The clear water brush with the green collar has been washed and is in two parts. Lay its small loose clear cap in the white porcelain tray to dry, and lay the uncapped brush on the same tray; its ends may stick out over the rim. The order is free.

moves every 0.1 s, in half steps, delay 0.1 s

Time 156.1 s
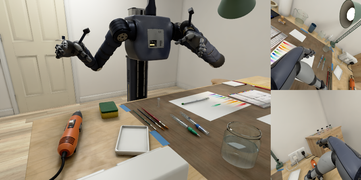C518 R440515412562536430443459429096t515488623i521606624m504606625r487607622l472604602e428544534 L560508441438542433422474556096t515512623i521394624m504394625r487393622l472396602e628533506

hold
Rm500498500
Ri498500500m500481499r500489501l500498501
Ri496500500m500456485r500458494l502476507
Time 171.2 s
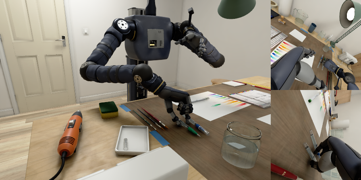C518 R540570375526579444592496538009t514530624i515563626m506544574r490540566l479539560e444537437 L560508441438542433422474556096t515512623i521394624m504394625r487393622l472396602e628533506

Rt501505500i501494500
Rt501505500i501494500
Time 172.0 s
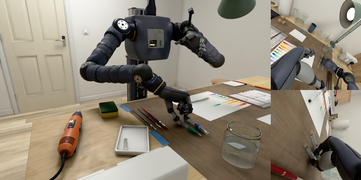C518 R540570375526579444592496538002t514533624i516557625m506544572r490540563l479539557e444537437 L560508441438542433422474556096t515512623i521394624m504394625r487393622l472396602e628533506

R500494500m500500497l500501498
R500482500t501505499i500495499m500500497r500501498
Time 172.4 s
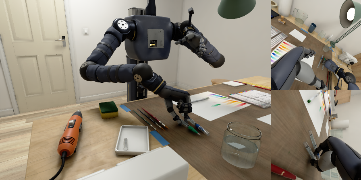C518 R540567375526579444592496538003t515533624i516558625m506544568r490540560l479540555e443536437 L560508441438542433422474556096t515512623i521394624m504394625r487393622l472396602e628533506

R460446480502514499500
R434468466500520500500
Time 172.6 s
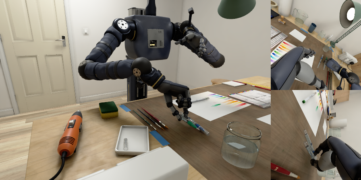C518 R537560373525579444594495534003t515533624i516558626m506544567r490541560l479540555e440533436 L560508441438542433422474556096t515512623i521394624m504394625r487393622l472396602e628533506

R415488458500524500500
R408496453500526500500
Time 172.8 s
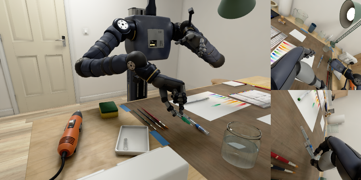C518 R529558369520579442596496527003t515533624i516558626m506544567r490541560l479540555e435531438 L560508441438542433422474556096t515512623i521394624m504394625r487393622l472396602e628533506

R408500453501526502500
R410500452503526501500
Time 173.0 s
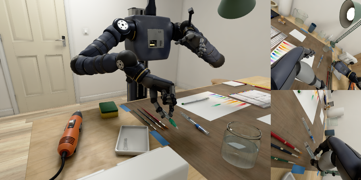C518 R518558364514579440598496517003t515533624i516558626m506544567r490541560l479540555e430528439 L560508441438542433422474556096t515512623i521394624m504394625r487393622l472396602e628533506

R416504455500524500500
R424510460500522500500
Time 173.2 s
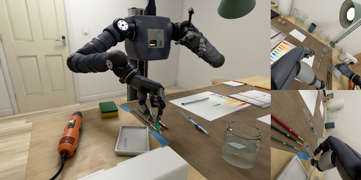C518 R511558360509580440599495509003t515533624i516558626m506544567r490541560l479540555e428527440 L560508441438542433422474556096t515512623i521394624m504394625r487393622l472396602e628533506

R444514471500518500500t500506498r500501499l500500499
R469518484500512500500t500505499
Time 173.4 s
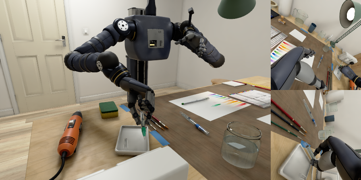C518 R500559355503580440600495499003t515533624i516558626m506544567r490541560l479540555e424525442 L560508441438542433422474556096t515512623i521394624m504394625r487393622l472396602e628533506

R487516494
R496506498
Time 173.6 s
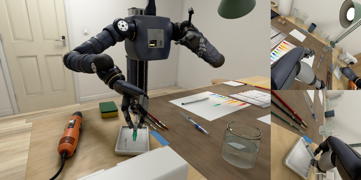C518 R498561354501580440600495496003t515533624i516558626m506544567r490542559l478540554e424525443 L560508441438542433422474556096t515512623i521394624m504394625r487393622l472396602e628533506

hold
hold
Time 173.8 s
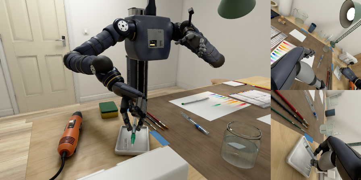C518 R497562353501580440600495496003t515533624i516558626m506544567r490542559l478540554e424525443 L560508441438542433422474556096t515512623i521394624m504394625r487393622l472396602e628533506

hold
R501512502
R501522502
